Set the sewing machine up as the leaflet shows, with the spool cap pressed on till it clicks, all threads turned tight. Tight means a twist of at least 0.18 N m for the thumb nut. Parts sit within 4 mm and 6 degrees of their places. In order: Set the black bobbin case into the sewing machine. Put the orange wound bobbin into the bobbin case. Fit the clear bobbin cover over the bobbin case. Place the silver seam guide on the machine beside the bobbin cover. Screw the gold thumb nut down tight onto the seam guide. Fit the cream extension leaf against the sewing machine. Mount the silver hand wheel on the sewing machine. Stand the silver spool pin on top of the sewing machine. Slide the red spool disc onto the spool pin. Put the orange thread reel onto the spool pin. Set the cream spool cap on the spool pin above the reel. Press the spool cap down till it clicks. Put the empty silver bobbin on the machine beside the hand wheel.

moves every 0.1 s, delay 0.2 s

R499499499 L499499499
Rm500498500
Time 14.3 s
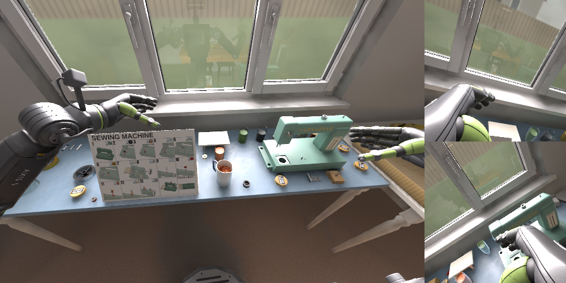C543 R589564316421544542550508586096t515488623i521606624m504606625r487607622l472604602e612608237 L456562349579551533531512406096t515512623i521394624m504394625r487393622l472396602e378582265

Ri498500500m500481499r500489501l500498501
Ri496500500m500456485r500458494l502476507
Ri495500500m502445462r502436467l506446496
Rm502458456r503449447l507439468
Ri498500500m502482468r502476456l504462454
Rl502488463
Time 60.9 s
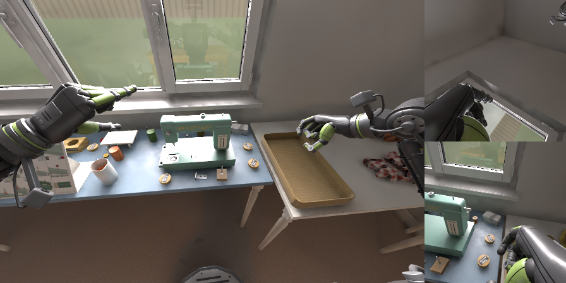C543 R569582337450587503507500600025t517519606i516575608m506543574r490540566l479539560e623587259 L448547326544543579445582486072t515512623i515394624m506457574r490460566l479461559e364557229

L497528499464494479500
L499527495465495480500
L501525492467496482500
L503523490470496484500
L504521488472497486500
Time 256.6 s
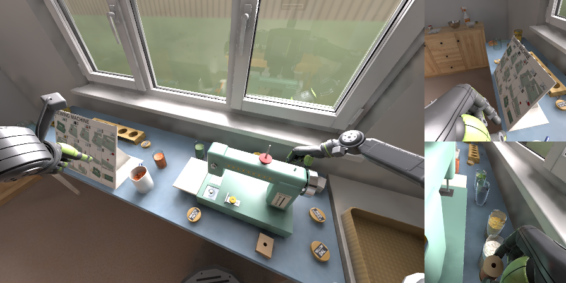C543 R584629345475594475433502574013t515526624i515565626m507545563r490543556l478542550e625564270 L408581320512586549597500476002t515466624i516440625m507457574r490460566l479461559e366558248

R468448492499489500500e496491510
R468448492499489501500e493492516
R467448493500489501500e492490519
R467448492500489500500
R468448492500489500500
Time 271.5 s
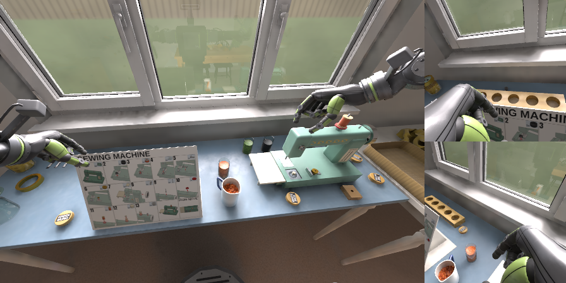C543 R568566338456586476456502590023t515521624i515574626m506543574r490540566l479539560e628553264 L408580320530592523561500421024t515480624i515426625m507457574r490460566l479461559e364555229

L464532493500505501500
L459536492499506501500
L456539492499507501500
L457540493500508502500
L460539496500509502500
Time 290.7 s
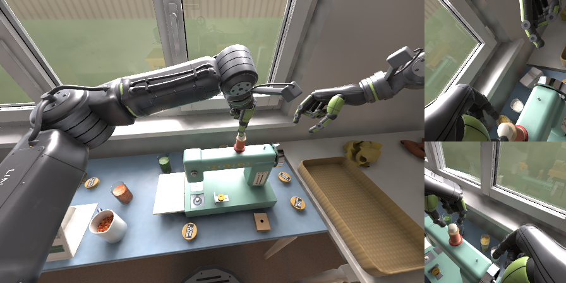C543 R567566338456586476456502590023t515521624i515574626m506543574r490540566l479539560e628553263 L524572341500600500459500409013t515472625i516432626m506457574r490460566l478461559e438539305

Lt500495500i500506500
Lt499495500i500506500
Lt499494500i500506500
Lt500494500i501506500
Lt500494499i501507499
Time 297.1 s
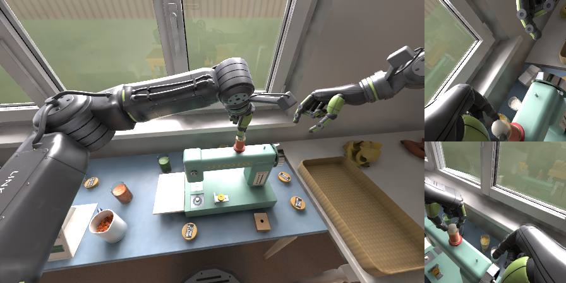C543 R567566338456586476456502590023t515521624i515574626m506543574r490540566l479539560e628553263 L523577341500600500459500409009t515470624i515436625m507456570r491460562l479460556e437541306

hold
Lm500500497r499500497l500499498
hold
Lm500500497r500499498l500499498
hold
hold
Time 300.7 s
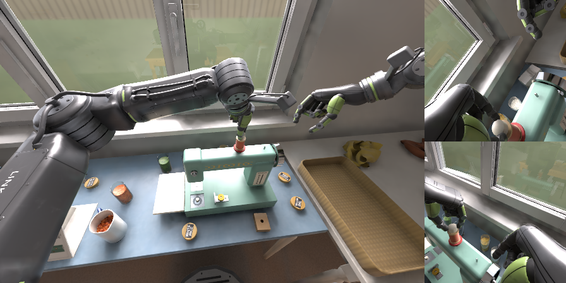C543 R567566338456586476456502590023t515521624i515574626m506543574r490540566l479539560e628553263 L523577341500600500459500409009t515470624i516435625m507455563r490457556l478458551e437541306

Li500499500
Lt500502500m500501502r500501502l500501501
Lt500502500m500501506r500502504l500502504
Lt500502500i499499500m500501508l501503504
Lm500501507r500501506l501501505
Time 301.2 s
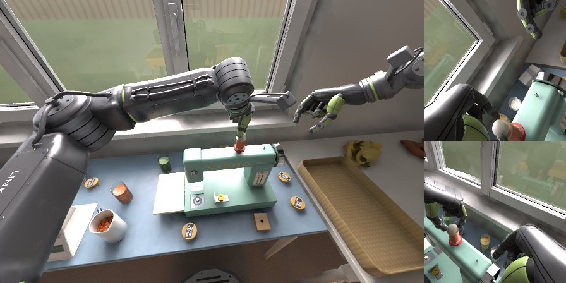C543 R567566338456586476456502590023t515521624i515574626m506543574r490540566l479539560e628553263 L523577341500600500459500409014t515473624i516433625m507456564r490458557l478459551e437541306

L499498498m500500505
L499494499r500501504l500500502
L498491499t500501500m500500502r500501503l500500502
L494490500m499500502r500500502
L490491502r500500502l500500502
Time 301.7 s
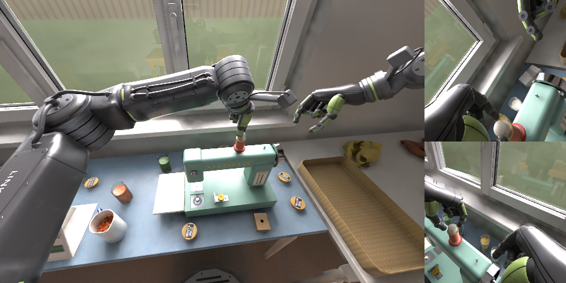C543 R567566338456586476456502590023t515521624i515574626m506543574r490540566l479539560e628553263 L523576342500600500459500409015t515474624i515432625m507457573r490460564l478461557e437541306

L487492504
L485493505
L490496503l501500501
L496498500
Lt500500501
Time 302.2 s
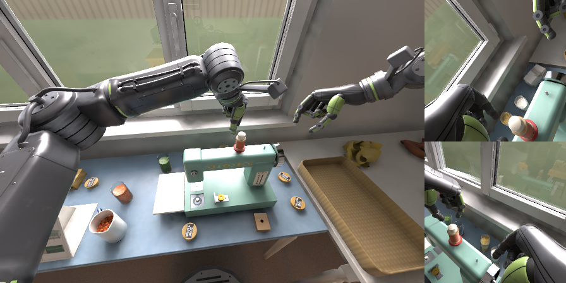C543 R567566338456586476456502590023t515521624i515574626m506543574r490540566l479539560e628553263 L518572344500600500459500409016t515475624i515432625m506457574r490460566l478461559e433540305

hold
L498500499t500501500i499498500
L489502499t500501500e492500499
L477504499500499500500e481501497
L465506498500497499500e470505495
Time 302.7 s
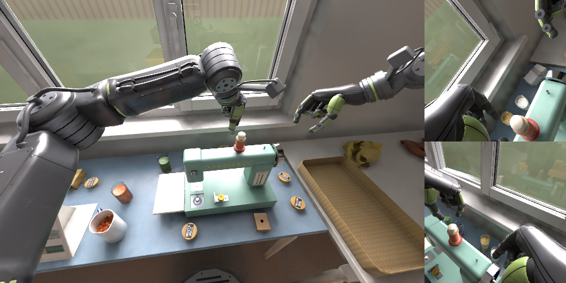C543 R567566338456586476456502590023t515521624i515574626m506543574r490540566l479539560e627553263 L517572344500600500459500409017t515475624i515431625m506457574r490460566l479461560e433540305

L456510498500496499500
L450513499500493499500
L447516499500490499500
L448519499500487499500
L451522499500484499500e466510483
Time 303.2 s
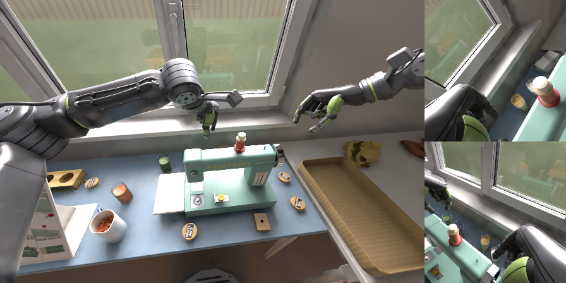C543 R567566338456586476456502590023t515521624i515574626m506543574r490540566l479539560e628553263 L495578344502600500468501405018t515476624i515430625m506457574r490460566l479461560e415544301

L453525499500480499500
L455528499500477498500
L457531499500474498500
L458531499500472498500
L462529499500474497500
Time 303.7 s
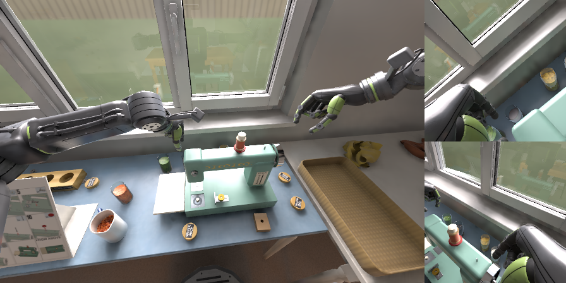C543 R568566338456586476456502590023t515521624i515574626m506543574r490540566l479539560e628553263 L469592344505600502504501400018t515476624i515430625m506457574r490460566l479461560e397551292

L467526499500477498500
L474520499500482499500
L482513499500487499500
L490506499500493499500e498501498
Le500497500
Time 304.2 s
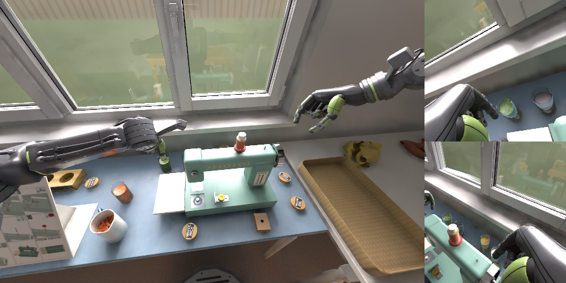C543 R568566338456586476456502590023t515521624i515574626m506543574r490540566l479539560e628553263 L452606345508600504545500411018t515476624i515430625m506457574r490460566l479461560e390560287

L499499499
hold
hold
B499505498
B498514495
B497525491
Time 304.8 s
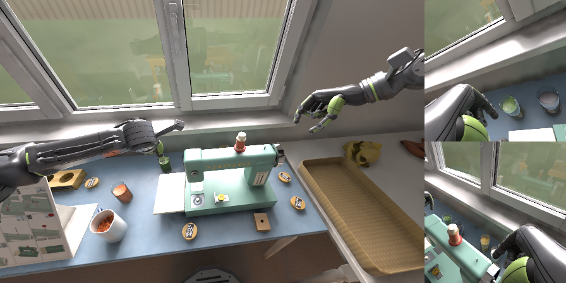C543 R568566338456586476456502590023t515521624i515574626m506543574r490540566l479539560e628553263 L451608345508600504548500412018t515476624i515430625m506457574r490460566l479461560e389560286

B496534488
B495543485
B494550483
B493556481
B493560479
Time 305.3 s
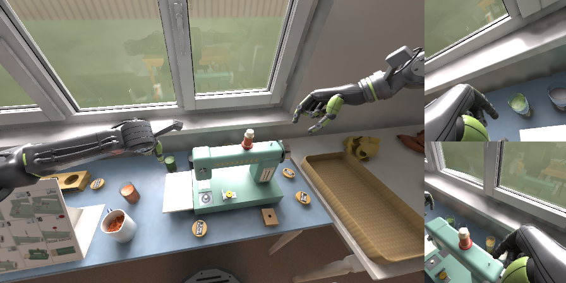C543 R566566337456586476456502590023t515521624i515574626m506543574r490540566l479539560e627553263 L449607345508600504548500412018t515476624i515430625m506457574r490460566l479461560e387560285

B493563477
B493565477
B493566477
B493564477
B493561478
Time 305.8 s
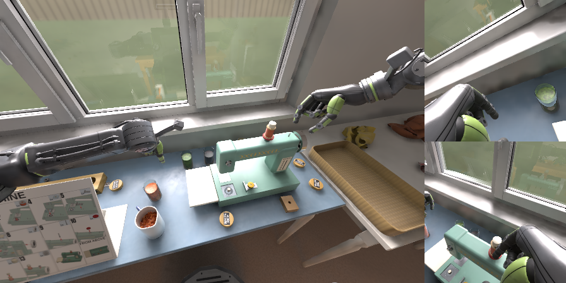C543 R567566338456586476456502590023t515521624i515574626m506543574r490540566l479539560e628553263 L450607345508600504548500412018t515476624i515430625m506457574r490460566l479461560e389560286

B494556480
B494550483
B495543485
L502499499 B496535488
B497525490
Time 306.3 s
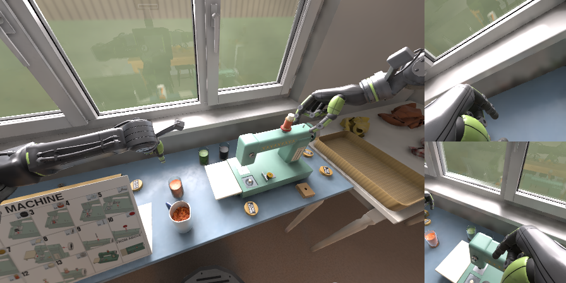C543 R568566338456587476456502590023t515521624i515574626m506543574r490540566l479539560e629553263 L451608345508600504548500412018t515476624i515430625m506457574r490460566l479461560e390560286

B498515494
B499507498
B498506498
B495512495
B491523491
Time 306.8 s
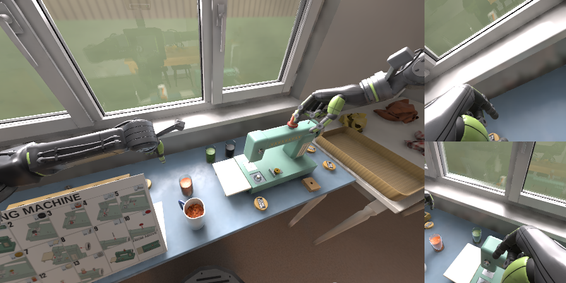C543 R568566338456587476456502590023t515521624i515574626m506543574r490540566l479539560e629553263 L451608345508600504548500412018t515476624i515430625m506457574r490460566l479461560e391560287

B488533488
B485541485
B482548482
B481553479
B480557477
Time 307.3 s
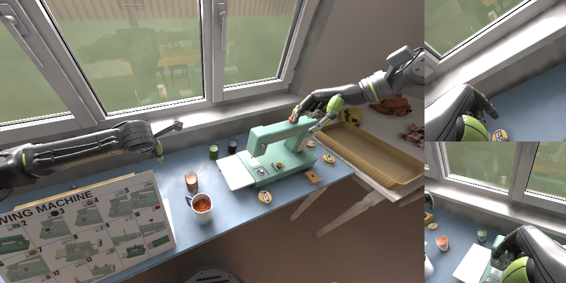C543 R566566337456586476456502590023t515521624i515574626m506543574r490540566l479539560e627553263 L449607344508600504548500412018t515476624i515430625m506457574r490460566l479461560e387560285

B478561476
B477562476
B477563476
B478561477
B479559477
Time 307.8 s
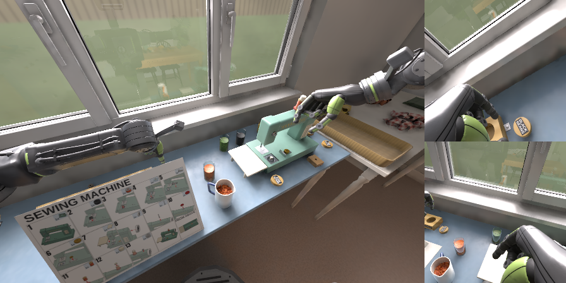C543 R567567338455586476456502590023t515521624i515574626m506543574r490540566l479539560e627553263 L450608345508600504548500412018t515476624i515430625m506457574r490460566l479461560e389560286

B481554479
B483548481
B485541484
B487534487
B490525490
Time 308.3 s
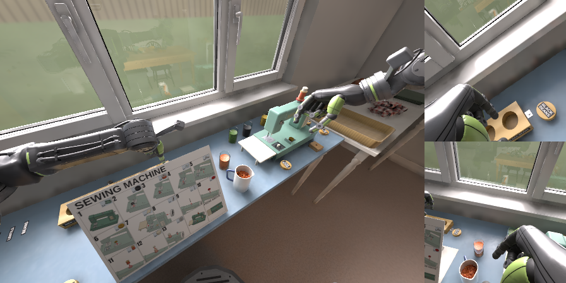C543 R568566338456587476456502590023t515521624i515574626m506543574r490540566l479539560e629553264 L451608345508600504548500412018t515476624i515430625m506457574r490460566l479461560e390560287

B494516494
B498507498
hold
hold
hold
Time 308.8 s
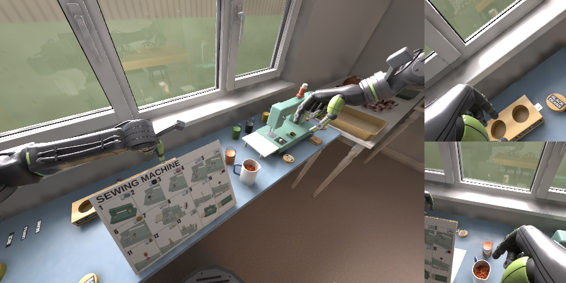C543 R568566338456587477456502590023t515521624i515574626m506543574r490540566l479539560e629553264 L451608345509600504548500412018t515476624i515430625m506457574r490460566l479461560e391560287

hold
hold
hold
hold
hold
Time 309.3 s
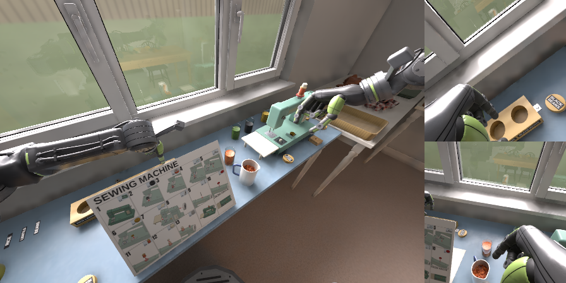C543 R567566338456586476456502590023t515521624i515574626m506543574r490540566l479539560e628553263 L451608345508600504548500412018t515476624i515430625m506457574r490460566l479461560e389560286

L489505499500496500500
L477511499501491499500
R498498498 L464517499501487499500
L455522500502483499500
L450526500502480499500e485510481
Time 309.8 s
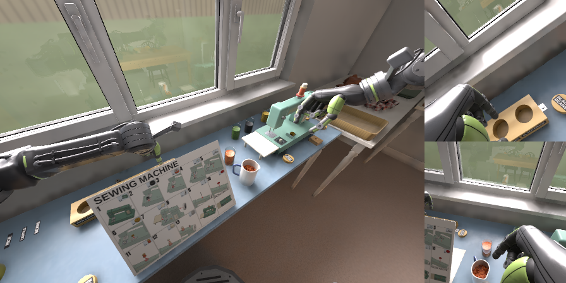C543 R568566338455586476456502590023t515521624i515574626m506543574r490540566l479539560e628553263 L446610345508600505554500416018t515476624i515430625m506457574r490460566l479461560e387562284

L447528500502479499500e487508482
L445529501502478499500e488509482
L445529501502478499500e491509485
L446528501502479499500
L447528500502479499500
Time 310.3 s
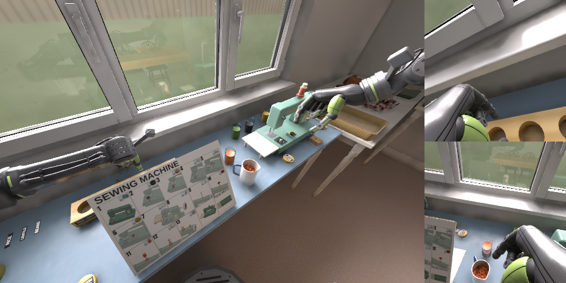C543 R568566338456586476456502590023t515521624i515574626m506543574r490540566l479539560e628553263 L419625346507599511581501441018t515476624i515430625m506457574r490460566l479461560e379567274

L449526500502480499500
L455523500501482499500
L465517500501486499500
L476512500501490500500
L488506499501495500500
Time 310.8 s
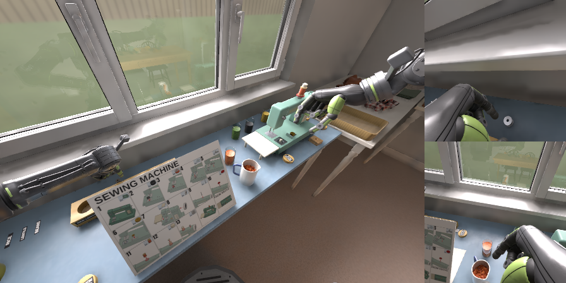C543 R568566338456586476456502590023t515521624i515574626m506543574r490540566l479539560e628553263 L391640347505599516597500476018t515476624i515430625m506457574r490460566l479461560e377573268

L497501499
hold
hold
hold
hold
hold
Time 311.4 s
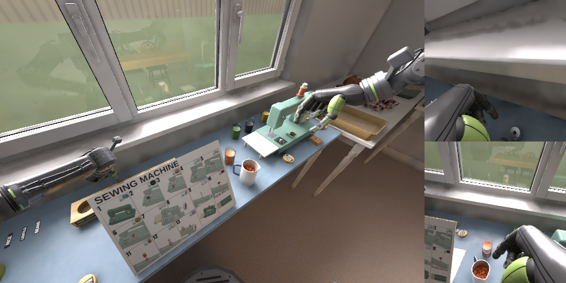C543 R568566338456586476456502590023t515521624i515574626m506543574r490540566l479539560e628553263 L384643348503598518599499485018t515476624i515430625m506457574r490460566l479461560e377574268

L501499499
hold
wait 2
L500509502
L501518505e508507510
L501521506e509507511
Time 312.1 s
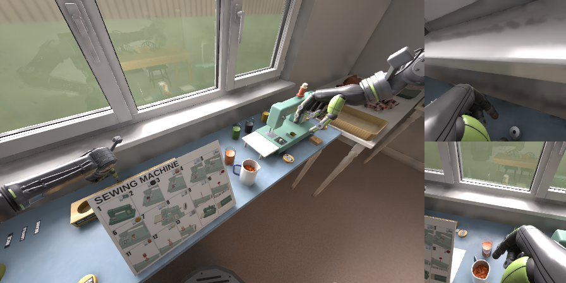C543 R568566338456586476456502590023t515521624i515574626m506543574r490540566l479539560e628553263 L385644348503598518599499485018t515476624i515430625m506457574r490460566l479461560e377574268

L500519505
L500519503
L500516502
L500509500
L500502499
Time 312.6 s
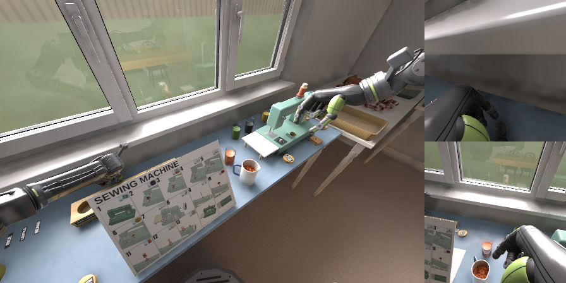C543 R568566338456586476456502590023t515521624i515574626m506543574r490540566l479539560e628553263 L385655351504598517599499485018t515476624i515430625m506457574r490460566l479461560e381579272

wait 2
Lt500494500i500505500
hold
Li500505500
Lt500495500i500505500
Lt500496500i500505500
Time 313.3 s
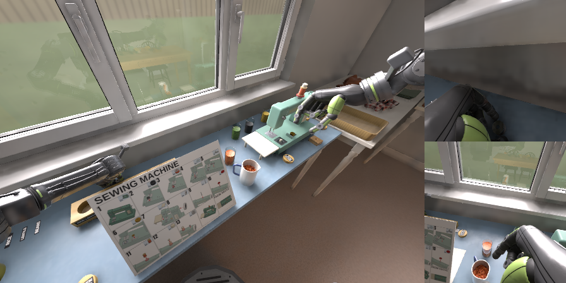C543 R568566338456586476456502590023t515521624i515574626m506543574r490540566l479539560e628553263 L385657351504598518599499485013t515472625i515433625m506457574r490460566l479461560e382580272

Lt500496500i500505500
Lt500495500i500506500
Lt500497499i500504499
Lt501493497i501507497m500500498r500499498l500500498
Lt501492497i501508497m501500497r500500497
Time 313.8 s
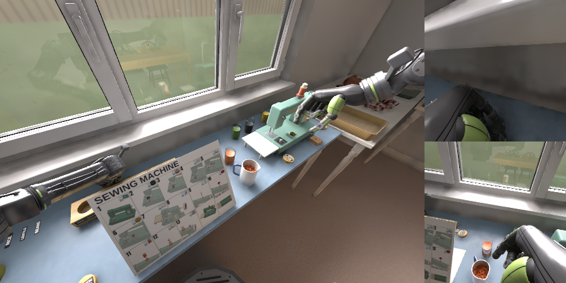C543 R568566338456586476456502590023t515521624i515574626m506543574r490540566l479539560e628553263 L385657351503598518599499485005t515468625i515438626m506457574r490460566l479461560e382580272

Lt501490497l501500497
Lt501491498m500500497r500500497
Lm500500497r500500497l501500497
Li501508498m500500497r500500497
hold
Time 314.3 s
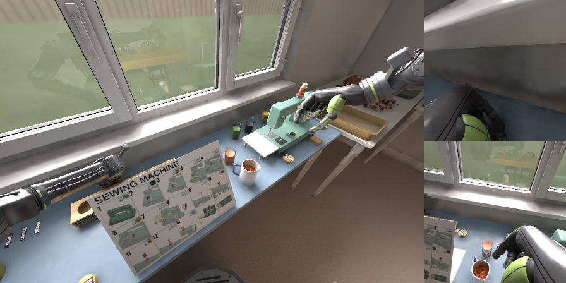C543 R568566338456586476456502590023t515521624i515574626m506543574r490540566l479539560e628553263 L385657351503598518599499485003t515466624i516440625m507457571r490460563l479461557e382580272

Lm500500497r500500497l500500498
hold
hold
Lm500500497r499499498l500499498
hold
hold
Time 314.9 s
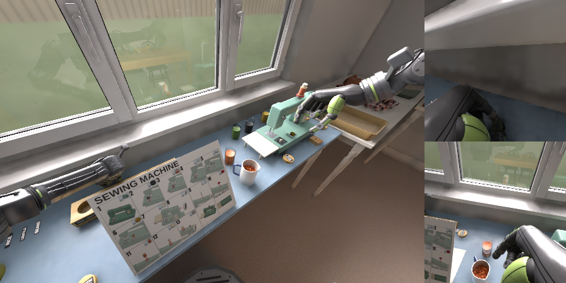C543 R568566338456586476456502590023t515521624i515574626m506543574r490540566l479539560e628553263 L385657351503598518599499485003t515466624i515440625m507456567r491460559l479461553e382580272

Lm500499498r500499499l500499499
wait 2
L499492498r500498499
L499485497
L499482496
L500480495
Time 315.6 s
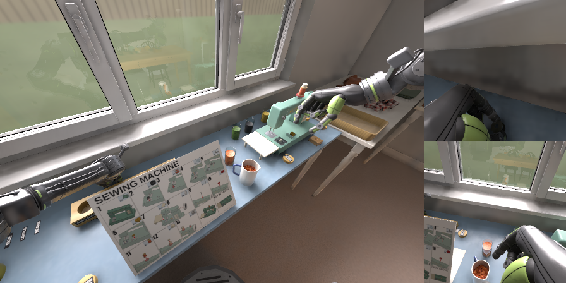C543 R568566338456586476456502590023t515521624i515574626m506543574r490540566l479539560e628553263 L385656351503598518599499485003t515466624i515440625m507455563r490458556l478459551e382579272

L503475496500501500500
L509470497500503500500
L525467501500508500500e497487501
L540465505500513500500e502486509
L547465507500516500500e505488512
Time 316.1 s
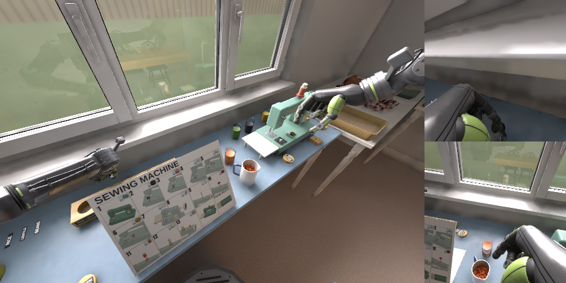C543 R568566338456586476456502590023t515521624i515574626m506543574r490540566l479539560e628553263 L387644349504598518599499483003t515466624i515440625m507455563r490457556l478459551e378575269

L549465508500516500500e507489514
L550465508500517500500e509489516
L549465507499517500500e511490517
L548464507500516500500e513487519
L548465507500516499500
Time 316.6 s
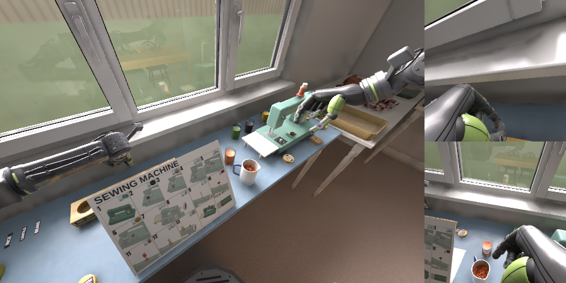C543 R568566338456586476456502590023t515521624i515574626m506543574r490540566l479539560e628553263 L412624353508598516590500456003t515466624i515440625m507455563r490457556l478459551e381567275

L545467507500516499500
L540470506500514500500
L531477504500510500500
L521484503500507499500
L510492501
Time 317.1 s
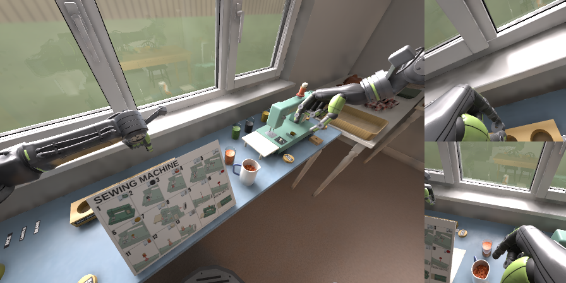C543 R568566338456586476456502590023t515521624i515574626m506543574r490540566l479539560e628553263 L437606357512598513573500431003t515466624i515440625m507455563r490457556l478459551e389561285

hold
hold
hold
hold
hold
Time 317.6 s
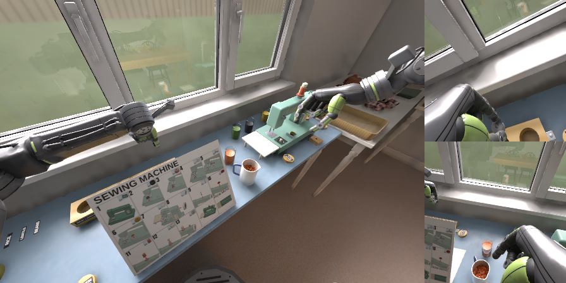C543 R567566338456586476456502590023t515521624i515574626m506543574r490540566l479539560e628553263 L443602358514598512568499427003t515466624i515440625m507455563r490457556l478459551e391559288

hold
L498499498
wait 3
B501499500
B503494500
B506488500
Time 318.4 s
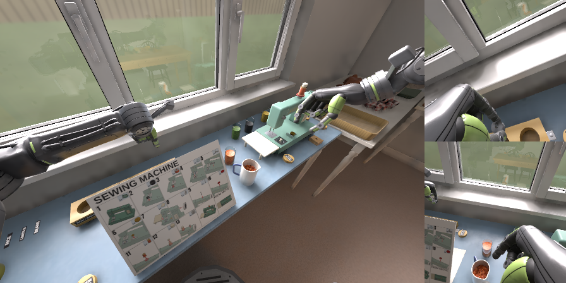C543 R568566338456586476456502590023t515521624i515574626m506543574r490540566l479539560e628553263 L443602357514598512568499427003t515466624i515440625m507455563r490457556l478459551e391559288

B510482500
B513476500
B516470500
L502499500 B519465500
B522460499
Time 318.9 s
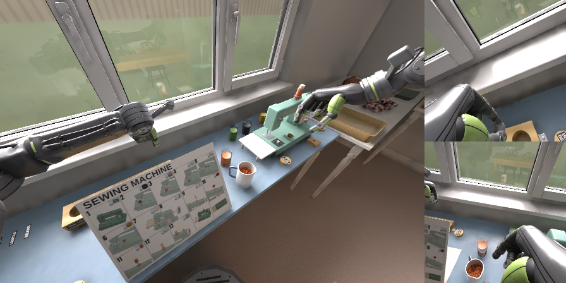C543 R568566338456587477456502590023t515521624i515574626m506543574r490540566l479539560e629553264 L443602358514598512568499427003t515466624i515440625m507455563r490457556l478459551e392559288

B524456499
B526452500
B528448500
B530445499
B531442499
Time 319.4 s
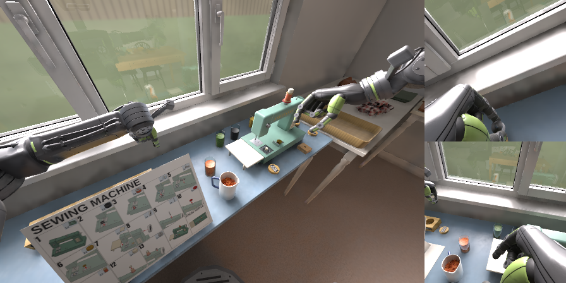C543 R568566338456587476456502590023t515521624i515574626m506543574r490540566l479539560e628553264 L443602358514598512568499427003t515466624i515440625m507455563r490457556l478459551e392559288

B533440500
B534438500
B534438499
B534438499
B534438500
